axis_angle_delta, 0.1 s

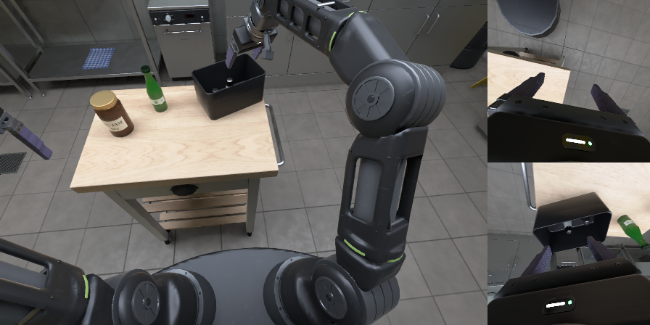R 709 -66 1099, 49 22 -84, -41 91 0, 85. L 406 497 1079, 0 0 -100, 0 100 0, 110. Camera 42 -6 1529, 54 -5 -84, -10 -100 0

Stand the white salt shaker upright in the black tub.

done
